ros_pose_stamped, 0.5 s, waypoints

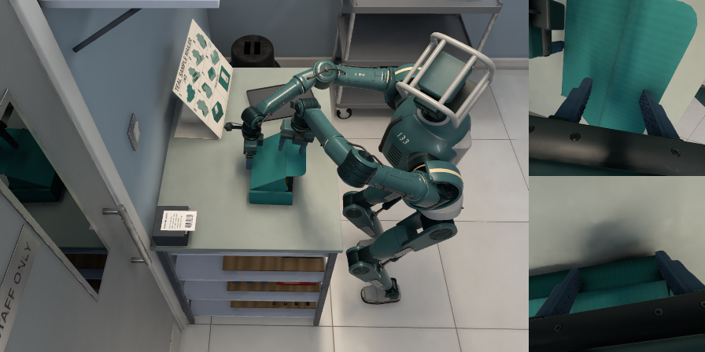R 621 -60 65, 9 1 -100, 1 -100 -1, 96. L 469 3 187, 21 0 -98, -98 0 -21, 62. Base. Camera 517 1005 1438, 3 -58 -82, -100 -3 -1
right_pose: {position: {x: 0.6212, y: -0.0601, z: 0.0651}, orientation: {x: -0.999, y: -0.004, z: -0.045, w: 0.004}}
right_gripper: {position: 0.0959}
left_pose: {position: {x: 0.4692, y: 0.0031, z: 0.1875}, orientation: {x: -0.702, y: 0.704, z: -0.077, w: 0.074}}
left_gripper: {position: 0.0622}
base: {forward: 0.0000, left: 0.0000, turn_left: 0.000}

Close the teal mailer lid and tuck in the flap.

right_pose: {position: {x: 0.6209, y: -0.0601, z: 0.0646}, orientation: {x: -0.999, y: -0.004, z: -0.044, w: 0.004}}
right_gripper: {position: 0.0960}
left_pose: {position: {x: 0.4591, y: 0.0026, z: 0.1868}, orientation: {x: -0.706, y: 0.707, z: -0.026, w: 0.026}}
left_gripper: {position: 0.0932}
